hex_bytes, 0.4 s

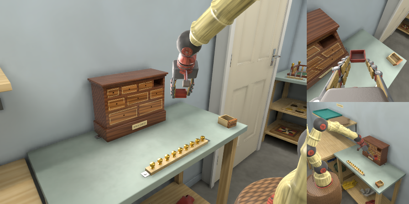R 123 270 851, 2 79 61, 100 -2 -1, 54. Base. Camera 462, 0 35 94, 100 0 0

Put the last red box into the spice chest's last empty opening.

8EE694787A9F7F44B3AC9800800800
